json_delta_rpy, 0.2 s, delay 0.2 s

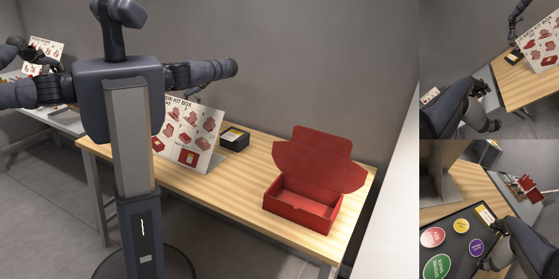R 538 -447 905, -3 -4 -100, 44 90 -5, 66, tips 15 6 124, 21 87 126, 4 87 125, -13 87 122, -27 88 110. L 420 222 1177, 6 -7 -100, -64 76 -10, 66, tips 15 -6 124, 21 -87 125, 4 -87 125, -12 -88 122, -28 -90 109. Base. Camera -1114 135 1696, 80 -34 -50, -38 -93 2

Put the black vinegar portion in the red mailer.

{"right": {"position": {"x": 0.1, "y": 0.0, "z": -1.5}}}
